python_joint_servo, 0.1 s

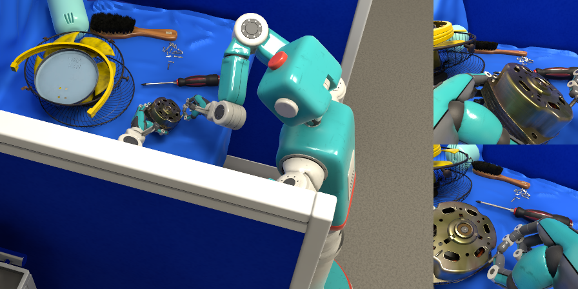R joints 122 24 -116 128 -125 104 14, 388 -79 49, 67 20 -72, 27 -96 -1, 0, tips 11 23 72, 13 35 74, 4 29 44, -7 28 39, -14 27 36. L joints 73 4 -29 44 94 -78 -11, 445 -48 41, -53 -65 -54, -71 69 -14, 63, tips 11 12 79, 14 -75 79, 3 -75 81, -9 -73 79, -19 -67 69. Torso joints 164. Camera 67 981 1457, 12 -57 -81, -96 -27 4
right.servo_j([2.130, 0.413, -2.024, 2.242, -2.184, 1.812, 0.238])
right.gripper.move(0.000)
right.move_thumb(0.011, 0.023, 0.072)
right.move_index(0.013, 0.035, 0.074)
right.move_middle(0.004, 0.029, 0.044)
right.move_ring(-0.007, 0.028, 0.039)
right.move_little(-0.014, 0.027, 0.036)
left.servo_j([1.282, 0.064, -0.509, 0.775, 1.639, -1.357, -0.188])
left.gripper.move(0.063)
left.move_thumb(0.011, 0.012, 0.079)
left.move_index(0.014, -0.075, 0.079)
left.move_middle(0.003, -0.075, 0.081)
left.move_ring(-0.009, -0.073, 0.079)
left.move_little(-0.019, -0.067, 0.069)
torso.move(0.164)

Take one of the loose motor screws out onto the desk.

right.servo_j([2.134, 0.415, -2.023, 2.247, -2.179, 1.813, 0.231])
right.move_thumb(0.012, 0.026, 0.070)
right.move_index(0.013, 0.030, 0.070)
right.move_middle(0.004, 0.029, 0.045)
left.servo_j([1.281, 0.065, -0.510, 0.777, 1.638, -1.357, -0.186])
left.gripper.move(0.062)
left.move_thumb(0.010, 0.008, 0.080)
left.move_index(0.012, -0.070, 0.081)
left.move_middle(0.003, -0.070, 0.081)
left.move_ring(-0.007, -0.069, 0.080)
